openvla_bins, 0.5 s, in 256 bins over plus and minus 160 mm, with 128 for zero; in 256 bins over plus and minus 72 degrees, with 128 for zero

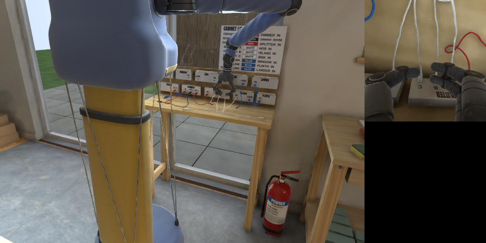R 296 -188 1719, -4 87 50, -95 -19 26, 20, tips 0 -22 158, 15 21 160, -15 20 160. Camera 1377, 1 -93 -37

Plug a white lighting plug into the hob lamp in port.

74 141 101 128 79 107 34 128 128 128 128 128 128 128 128 128
